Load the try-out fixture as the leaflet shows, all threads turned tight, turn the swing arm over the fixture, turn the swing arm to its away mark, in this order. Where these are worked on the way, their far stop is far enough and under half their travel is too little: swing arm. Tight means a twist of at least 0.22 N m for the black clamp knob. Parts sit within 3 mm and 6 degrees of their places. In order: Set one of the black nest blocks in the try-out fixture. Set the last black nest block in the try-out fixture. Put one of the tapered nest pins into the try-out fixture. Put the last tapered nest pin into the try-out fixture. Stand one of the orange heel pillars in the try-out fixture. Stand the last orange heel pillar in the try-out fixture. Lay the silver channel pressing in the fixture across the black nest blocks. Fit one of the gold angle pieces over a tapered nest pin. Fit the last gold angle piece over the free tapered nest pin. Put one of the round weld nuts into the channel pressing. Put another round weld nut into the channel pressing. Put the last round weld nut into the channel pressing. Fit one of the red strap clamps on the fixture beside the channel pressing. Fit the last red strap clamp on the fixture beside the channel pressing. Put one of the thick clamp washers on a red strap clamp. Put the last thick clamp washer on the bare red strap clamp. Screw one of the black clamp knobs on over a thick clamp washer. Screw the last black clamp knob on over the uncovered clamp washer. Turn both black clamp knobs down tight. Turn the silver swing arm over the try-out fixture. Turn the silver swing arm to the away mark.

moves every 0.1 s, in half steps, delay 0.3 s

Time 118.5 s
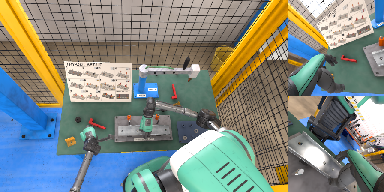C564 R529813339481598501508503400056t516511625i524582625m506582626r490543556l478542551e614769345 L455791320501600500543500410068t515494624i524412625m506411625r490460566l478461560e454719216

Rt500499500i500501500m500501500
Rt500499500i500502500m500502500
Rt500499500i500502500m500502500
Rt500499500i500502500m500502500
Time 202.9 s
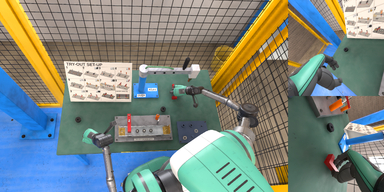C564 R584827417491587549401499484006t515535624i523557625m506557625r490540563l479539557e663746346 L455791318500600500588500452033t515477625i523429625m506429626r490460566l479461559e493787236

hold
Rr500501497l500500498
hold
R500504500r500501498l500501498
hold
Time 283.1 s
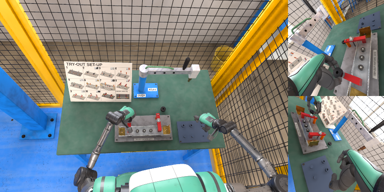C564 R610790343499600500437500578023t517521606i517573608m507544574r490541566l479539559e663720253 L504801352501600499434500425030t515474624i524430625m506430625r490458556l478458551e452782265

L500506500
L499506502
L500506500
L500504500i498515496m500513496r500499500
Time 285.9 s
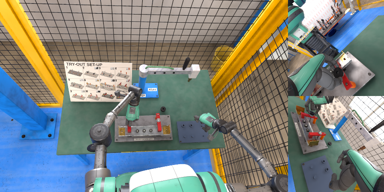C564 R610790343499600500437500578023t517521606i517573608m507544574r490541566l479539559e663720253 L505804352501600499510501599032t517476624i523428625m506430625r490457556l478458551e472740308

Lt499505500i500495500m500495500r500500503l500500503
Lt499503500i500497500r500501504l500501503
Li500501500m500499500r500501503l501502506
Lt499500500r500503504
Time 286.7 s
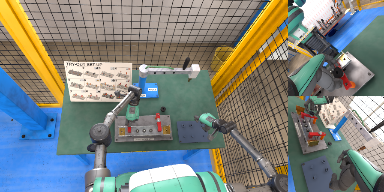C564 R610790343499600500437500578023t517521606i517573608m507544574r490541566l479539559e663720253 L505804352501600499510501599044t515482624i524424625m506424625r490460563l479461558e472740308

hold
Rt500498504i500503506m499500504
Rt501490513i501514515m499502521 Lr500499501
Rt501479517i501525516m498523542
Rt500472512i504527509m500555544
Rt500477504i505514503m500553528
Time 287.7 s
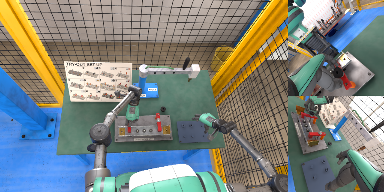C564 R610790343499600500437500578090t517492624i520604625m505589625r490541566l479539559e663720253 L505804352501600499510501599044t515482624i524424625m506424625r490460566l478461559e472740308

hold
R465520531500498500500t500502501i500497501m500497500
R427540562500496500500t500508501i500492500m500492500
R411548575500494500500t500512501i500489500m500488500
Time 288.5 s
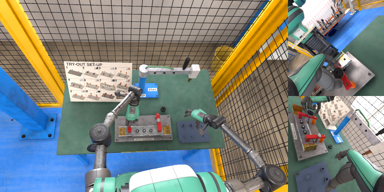C564 R598797353499600499435500576088t515494624i524595626m506598625r490541566l479539559e660731267 L505804352501600499510501599044t515482624i524424625m506424625r490460566l478461559e472740308

R413546569501492498500t499508499i500496500m500495500
R416548568501488498500t500510500i500497500m500497500
R421550565503486500500t500502500i500496500m500498500r500500499
R445552545502488501500t500501500i500498500m500499500r500499500
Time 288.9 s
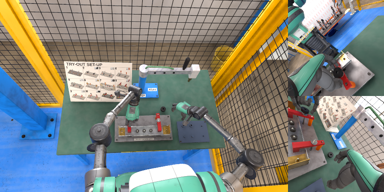C564 R579806368500600499432500573064t515504625i524583625m506583625r490541566l479539559e647743286 L505804352501600499510501599044t515482624i524424625m506424625r490460566l478461559e471740308

R470546527502492501500
R487530513t500506500i500498500m500498500r500500499l500500499
R495514503502498501500t500502500i500499500m501500500r500501500l500500501
Rt500502500i500499500m500499500l500500501
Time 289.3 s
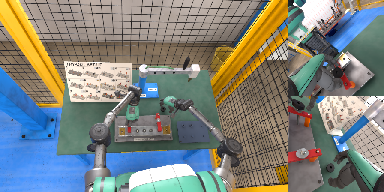C564 R563817381500600499425501567054t515511625i524580625m506580625r490540566l479539559e629751299 L505804352501600499510501599044t515482624i524424625m506424625r490460566l478461559e471740308

Ri500501500m500501500r500500501l500500501
hold
hold
R502520501
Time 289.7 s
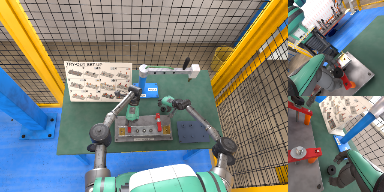C564 R561820383500600500424500565050t515514624i524579625m506579625r490541566l479539560e626753300 L505804352501600499510501599044t515482624i524424625m506424625r490460566l478461559e472740308

R502536501501500498500t500503500i500497500m500497500
R500534503t500505500i500498500r500500499l500500499
R499524502t501515498i499493499m500493498r500500497l500500498
R500514500t500503500i500498500m500498500r500500499l500500499
Rt500498500r500500501
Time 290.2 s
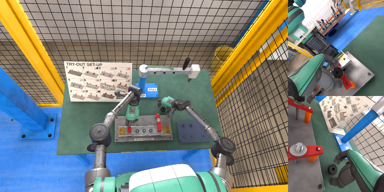C564 R562824383500600500424500565050t515514624i524579625m506579625r490540566l479539560e624755300 L505804352501600499510501599044t515482624i524424625m506424625r490460566l478461559e472740308

Rm500502501l500500501
Rt500501500i500498500m500498500
Rt500504500i500495500m500495500
Rt500505500i500495500
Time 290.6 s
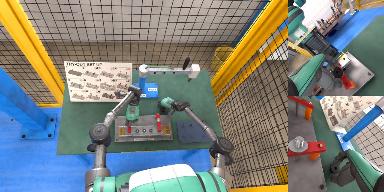C564 R561827383500600500424500565039t515521624i523575625m506575625r490540565l478539559e623756300 L505804352501600499510501599044t515482624i524424625m506424625r490460566l478461559e472740308

Rt500504500i500495500m500495500
Rt500499500i500495500m500495500
Rt501510498i499495499m500495498r500500499l501500499
Rt502524493i499490497m500491496r500500497l501500497
Rt503534488i498487495m500487494
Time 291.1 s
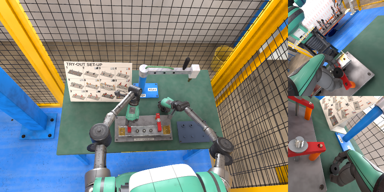C564 R561827383500600500424500565033t515522625i524570626m506570626r490540566l478539560e623756300 L505804352501600499510501599044t515482624i524424625m506424625r490460566l478461559e472740308

Rt503532489i498486496r500500497l501500497
Ri498484495m499485494r500500497l501500498
Rm499485495l500500498
Rr500500497l500500498
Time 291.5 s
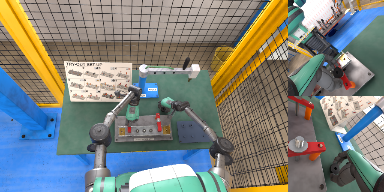C564 R561827383500600500424500565030t516525624i524569625m506570625r490540563l479539557e623756300 L505804352501600499510501599044t515482624i524424625m506424625r490460566l478461559e472740308

hold
R500496500i498484496r500500497l500501498
R501468493499496502500
R498438483499492502500e535468495
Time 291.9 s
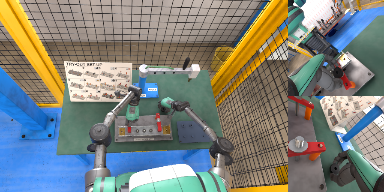C564 R561827383500600500424500565029t516525624i524569625m505569625r491540560l479539554e623756300 L505804352501600499510501599044t515482624i524424625m506424625r490460566l478461559e472740308

R492416462499488502500t502529490i498485496m500486495r499501498l500501498e547460489
R483408442499484502500t501528491i498486496m500487495e552460483 L501502498
R473410429500482503500t501527491
R465418423502482501500r500502499l500501499
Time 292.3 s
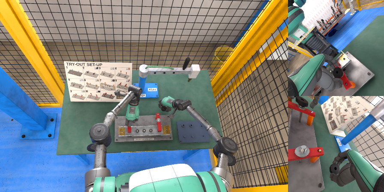C564 R561818381500600500421500562029t516525624i524569625m505569625r491540558l479540553e627753299 L505804352501600499510501599044t515482624i524424625m506424625r490460566l478461559e472740308

R461436422501482498500t502526492i498487497m501488496l500501500
R464458427500482497500
R472490449497486497500
R481516472497490497500t502525492r500501500
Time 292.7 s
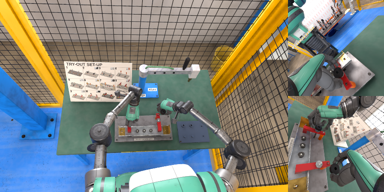C564 R556799365499600502414498551029t515525624i524569625m505569625r490542556l478542551e637746295 L505804352501600499510501599044t515482624i524424625m506424625r490460566l478461559e472740308

R490520487t502524493i498488497m499488496
R495510496t502523493m499489496
R498504499
hold
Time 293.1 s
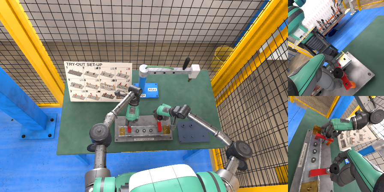C564 R551798355501600501410501543030t515525624i524569626m506569625r490543556l478542551e639745294 L505804352501600499510501599044t515482624i524424625m506424625r490460566l478461559e472740308

hold
hold
R500506500
R500510500
R500510500
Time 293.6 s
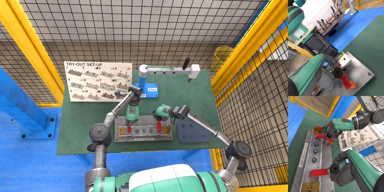C564 R550798355501600501410501543030t515525624i524569626m506569625r490543556l478542551e639745294 L505804352501600499510501599044t515482624i524424625m506424625r490460566l478461559e472740308

R500508500
R501508498
R503506500
hold
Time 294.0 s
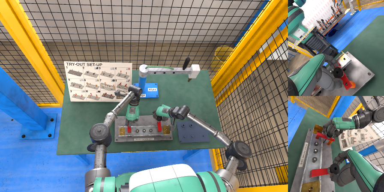C564 R550800355501600500410501543030t515525624i524569626m506569625r490543556l478542551e639746294 L505804352501600499510501599044t515482624i524424625m506424625r490460566l478461559e472740308

R500504503498500499500
R499504502
R497504500
R497502497
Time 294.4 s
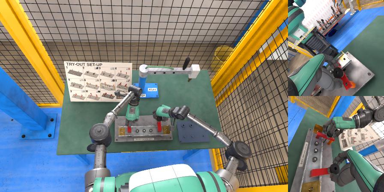C564 R551800355501600500410501543030t515525624i524569626m506569625r490543556l478542551e639746294 L505804352501600499510501599044t515482624i524424625m506424625r490460566l478461559e472740308

R498502496
R501502496
R504502498
hold
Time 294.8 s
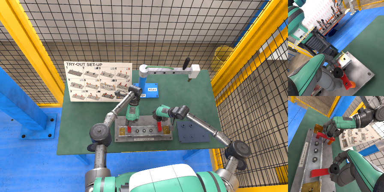C564 R550800355502600500410501543030t515525624i524569626m506569625r490543556l478542551e638746294 L505804352501600499510501599044t515482624i524424625m506424625r490460566l478461559e472740308

R504502501
R503504500
R500508500
Rt502524493i498487496m500488496
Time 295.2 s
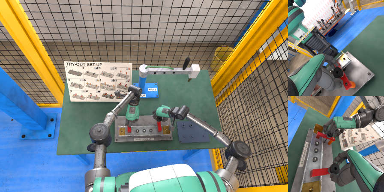C564 R550801355501600500410501543030t515525624i524569626m506570625r490543556l478542551e638746294 L505804352501600499510501599044t515482624i524424625m506424625r490460566l478461559e472740308

hold
R500504500
hold
Rt502525492i498486496m500487495
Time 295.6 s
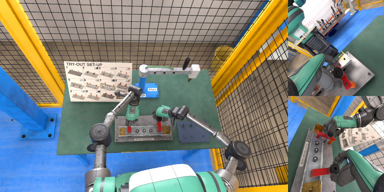C564 R550801355501600500410501543030t515525624i524569625m506570625r490543556l478542551e638746294 L505804352501600499510501599044t515482624i524424625m506424625r490460566l478461559e472740308

hold
hold
R501504498
R501508498t502526492
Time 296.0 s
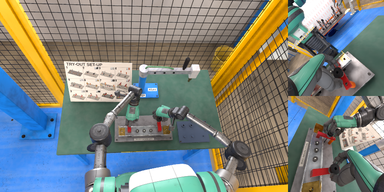C564 R550802355501600500410501543030t515525624i524569625m506569625r490543556l478542551e638746294 L505804352501600499510501599044t515482624i524424625m506424625r490460566l478461559e472740308

R500512500
R500512500500506500500
R501508498500540500500e503524484
R501504498500576500500e499542476
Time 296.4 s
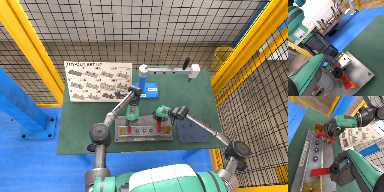C564 R550803355501600500410501543030t515525624i523569625m506569625r490543556l478542551e638747294 L505804352501600499510501599044t515482624i524424625m506424625r490460566l478461559e472740308

R501504498500594500500
R501504498501600498500
R500504500501604498500
R502502501500604500500t503526491i498485495m500486495
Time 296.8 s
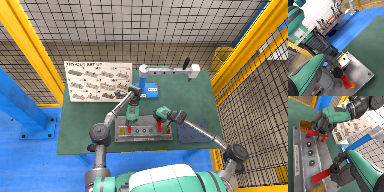C564 R550803355501600499432501573030t514525624i524569625m506570625r490543556l478542551e638752291 L505804352501600499510501599044t515482624i524424625m506424625r490460566l478461559e472740308

R502502501500602500500e429534527
R502502501500598497500t502522494i498488497m500489497e423520535
R500502500500564497500t500509498i499496499m500496499
R501502498500524497500t499500500i500501500m500501500
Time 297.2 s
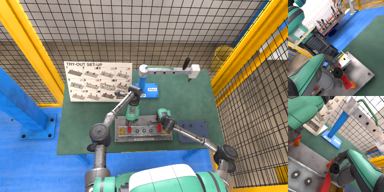C564 R550803355500600499502501600030t515525624i524569625m506569625r490543556l478542551e630761292 L505804352501600499510501599044t515482624i524424625m506424625r490460566l478461559e472740308

Rt500499500i500501500m500501500
Rt500499500i500502500m500502500
Rt499498500i500502500m500502500
Rt499495500i500505500m500505500r500499501l500500501
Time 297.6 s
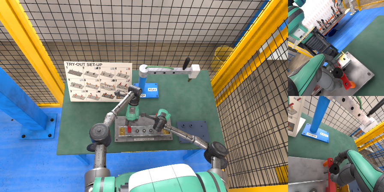C564 R550803355501600499539501592033t515523624i524571625m506571625r490543556l478542551e619764296 L505804352501600499510501599044t515482624i524424625m506424625r490460566l478461559e472740308

Rm500504500r500498503l501498503
Rt500497500i500502500r500497504l501497504
Rr500499506l500499504
Rr500499504l500499502
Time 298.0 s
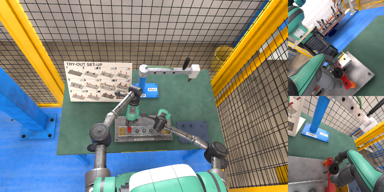C564 R550803355501600499539501592040t515520624i524575625m506574625r490542557l478542552e618764296 L505804352501600499510501599044t515482624i524424625m506424625r490460566l478461559e472740308

Rl500500502
Rr500500502
Rr500500502l500500503
Rr500500502l500500502
